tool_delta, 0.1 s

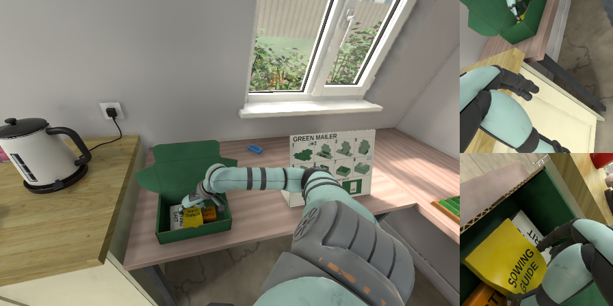R -104 561 353, -3 99 14, -98 0 -21, 42, tips 13 2 103, 13 75 103, 5 37 55. L -449 466 -66, 0 100 0, -49 0 -87, 75, tips 13 4 104, 18 -83 106, 4 -83 105. Base. Head -47 35. Camera 1424, 4 62 78, 100 -6 0

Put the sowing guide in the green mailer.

R501500508500500500487t500502500i500497500m500500500 L500500500500500500501t500500500i500500500m500500500 B500500500
